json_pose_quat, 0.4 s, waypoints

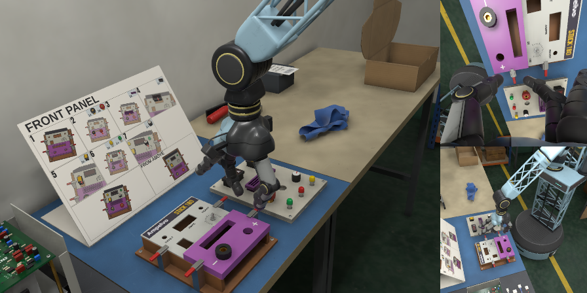R 727 117 115, 0 0 -100, 78 -63 0, 40, tips 0 -33 176, 30 124 157, 0 30 178, -30 125 157. Camera 592 814 621, 23 -85 -48, -97 -22 -7
{"arm": {"position": [0.727, 0.117, 0.115], "rotation": [0.002, 0.903, 0.431, 0.002], "gripper": 0.040, "thumb": [0.000, -0.033, 0.176], "index": [0.030, 0.124, 0.157], "middle": [0.000, 0.030, 0.178], "ring": [-0.030, 0.125, 0.157]}}

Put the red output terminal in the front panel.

{"arm": {"position": [0.720, 0.084, 0.115], "rotation": [0.001, 0.693, 0.721, -0.001], "gripper": 0.041, "thumb": [0.000, -0.034, 0.176], "middle": [0.000, 0.031, 0.178], "ring": [-0.030, 0.124, 0.157]}}
